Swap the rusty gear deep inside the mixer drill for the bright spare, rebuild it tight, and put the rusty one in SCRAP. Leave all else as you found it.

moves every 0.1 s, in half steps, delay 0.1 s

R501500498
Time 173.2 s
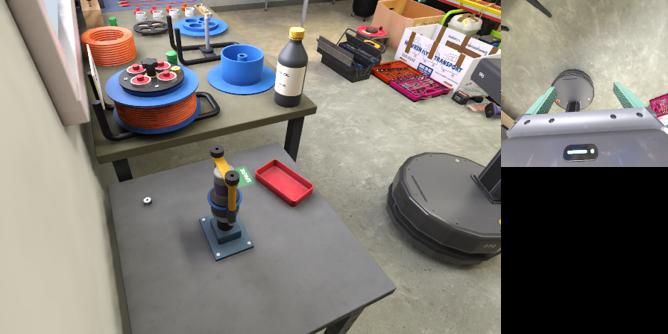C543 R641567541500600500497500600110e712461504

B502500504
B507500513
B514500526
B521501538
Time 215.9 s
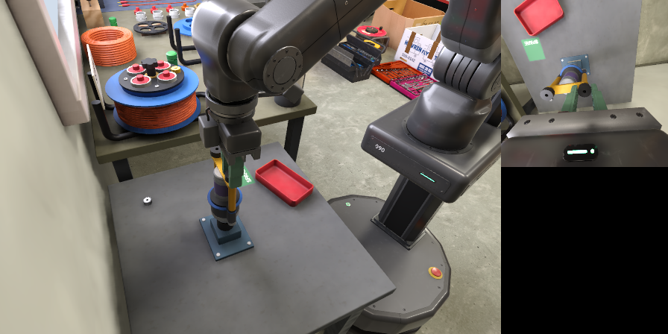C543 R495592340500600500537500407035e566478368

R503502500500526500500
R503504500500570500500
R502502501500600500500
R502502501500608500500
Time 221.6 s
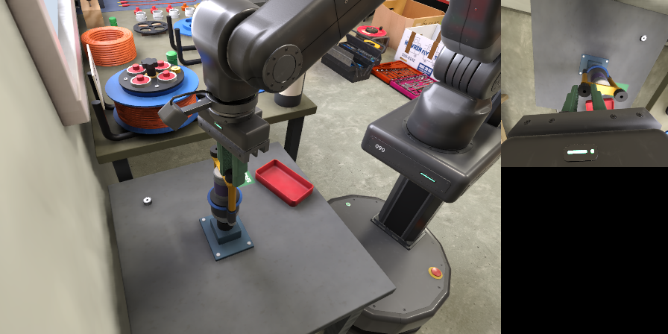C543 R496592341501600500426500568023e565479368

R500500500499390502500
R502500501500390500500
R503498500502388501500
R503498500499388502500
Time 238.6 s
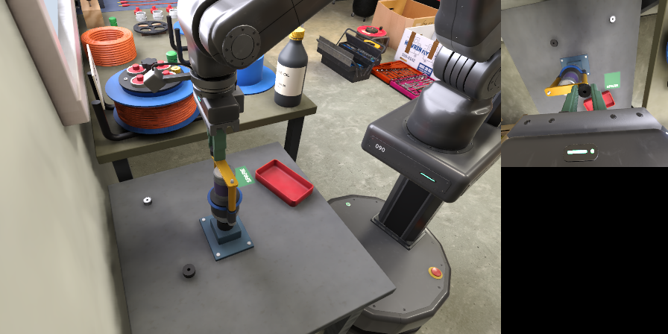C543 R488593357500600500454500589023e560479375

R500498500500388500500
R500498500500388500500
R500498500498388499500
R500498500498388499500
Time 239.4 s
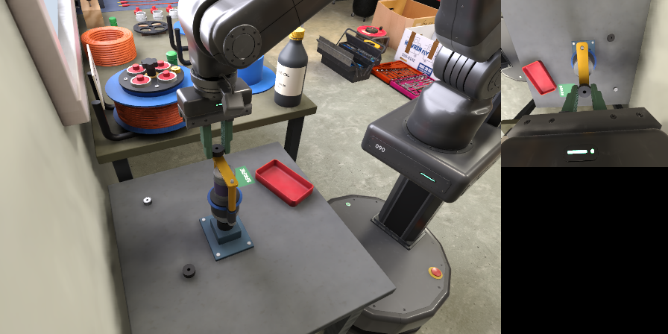C543 R488593357500600500416500445023e560479375

R500498500500388500500
R500498500500388500500
R500498500500388500500
R500498500500394500500
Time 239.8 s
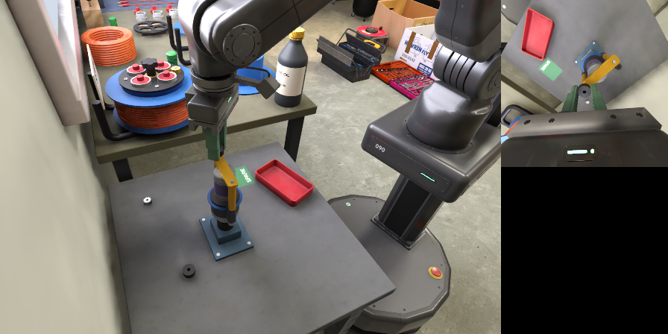C543 R488593357500600500484500401023e560479375

R500498500500434500500
R500498500500476500500
hold
hold
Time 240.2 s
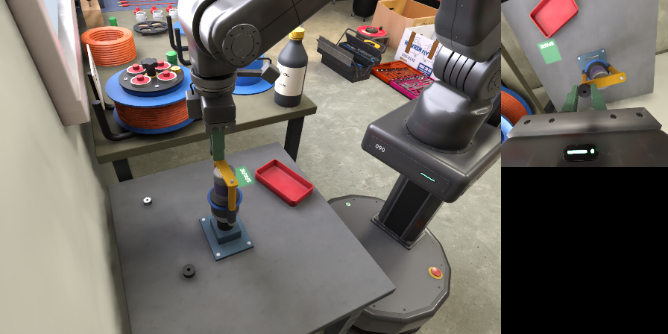C543 R488593357500600500524500403023e560479375

R500498500500500500513
hold
hold
R500498500502500501500
R502498501502508501500
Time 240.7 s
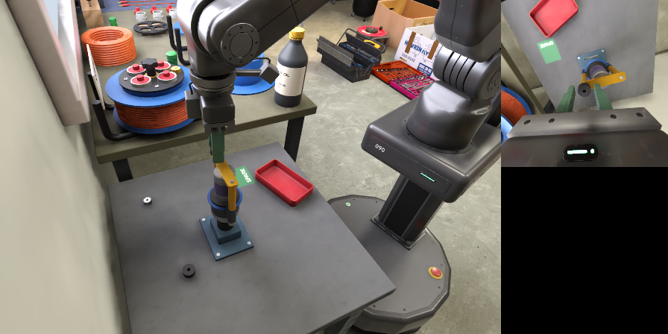C543 R488593357500600500524499403036e560479375

R504498501500546500500
R504498501500588500500
R502498501500606500500
R500498500500610500500
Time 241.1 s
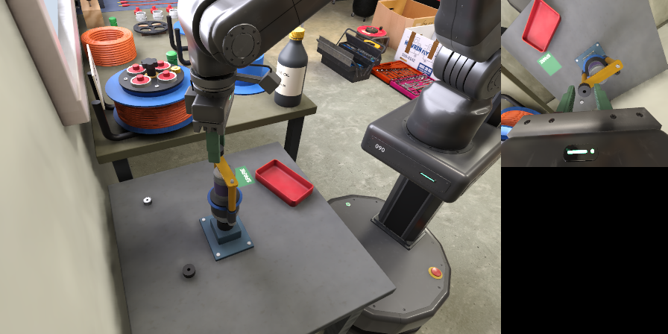C543 R488593357500600500480500402036e560479375

R502500501500612500500
R503500500500612500500
R503498500500610500500
R502498501500610500500
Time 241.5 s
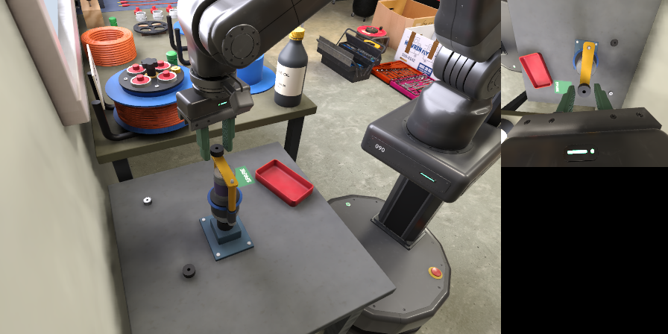C543 R488593357500600500414500449036e560479375

R502498501500610500500
R502498501500610500500
R503498500500610500500
R503498500500612500500
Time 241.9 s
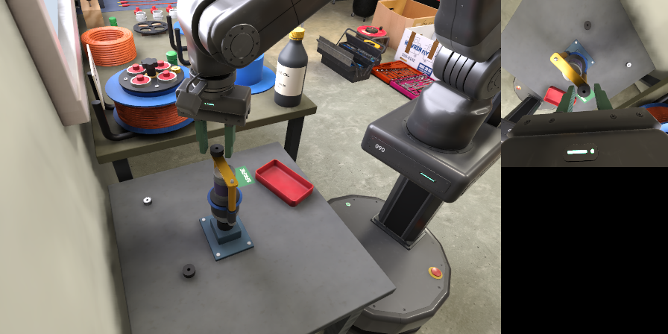C543 R488593357500600500404500529036e560479375

R503498500500612500500
R502498501500610500500
R502498501500610500500
R502500501500610500500
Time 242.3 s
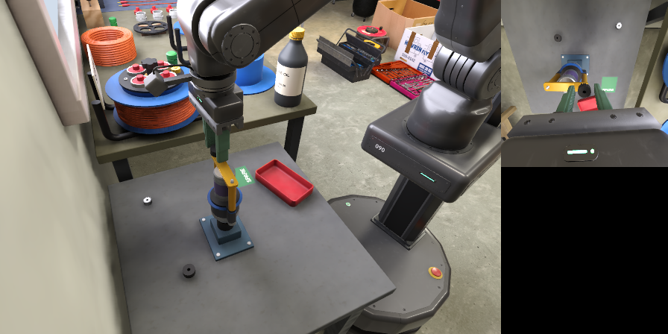C543 R488593357500600500458500591036e560479375

R503500500500610500500
R503498500499612502500
R502498501499612502500
R502498501500610500500
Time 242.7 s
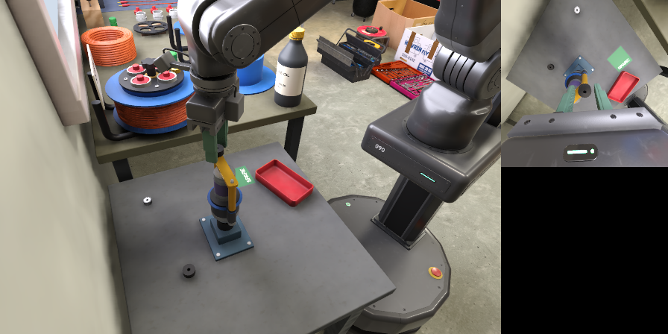C543 R488593357500600500540500592036e560479375

R500498500500610500500
R503498500500610500500
R503498500500610500500
R503498500500610500500
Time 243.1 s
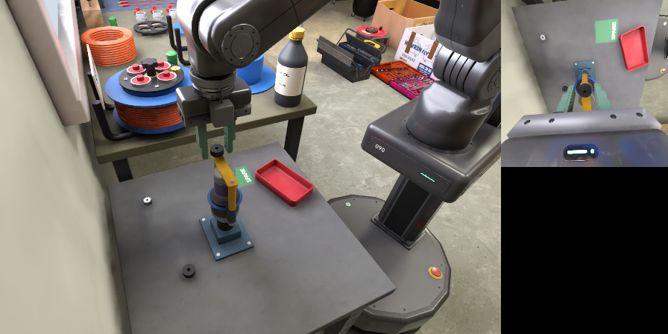C543 R488593357500600500595500533036e560479375

R502500501500612500500
R502500501499604502500
R502498501499564502500
R503498500500522500500
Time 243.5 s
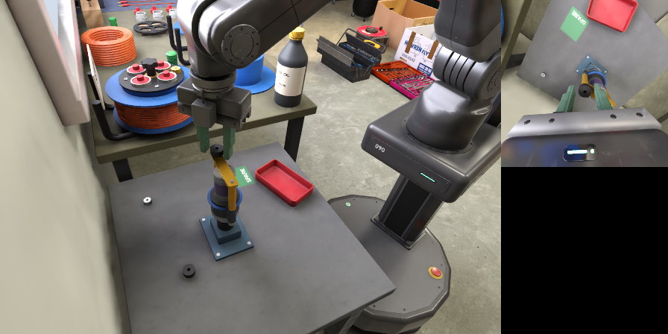C543 R488593357500600500590500457036e560479375

hold
hold
R502498501500500500464
hold
hold
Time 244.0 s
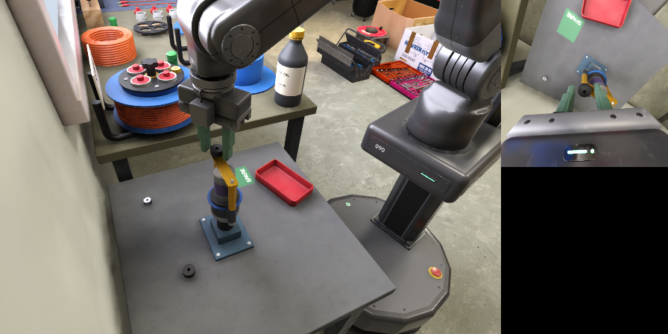C543 R488593357500600500589500454036e560479375

hold
hold
hold
R500498500500492500500
R500498500500454500500
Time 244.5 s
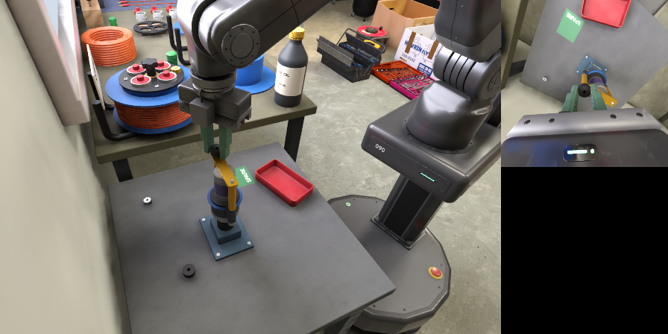C543 R488593357500600500589500454023e560479375

R502498501499412502500
R502498501499392502500
R500498500500388500500
R500498500500390500500
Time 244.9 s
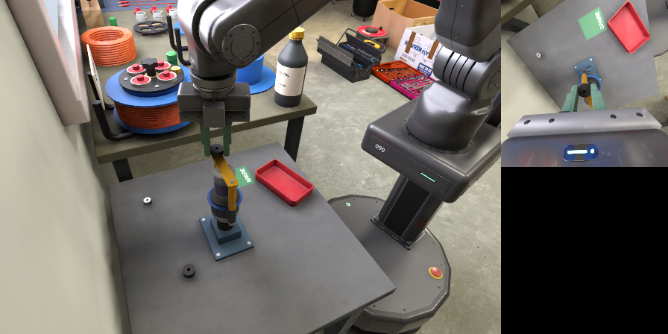C543 R488593357500600500599500517023e560479375

R500498500499390502500
R500498500499388502500
R500498500499388502500
R500498500499390502500
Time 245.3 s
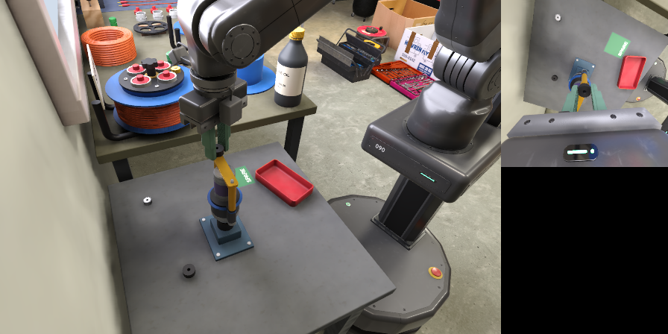C543 R488593357500600500553500585023e560479375

R500498500499390502500
R500498500499390502500
R500498500499390502500
R500498500500388500500
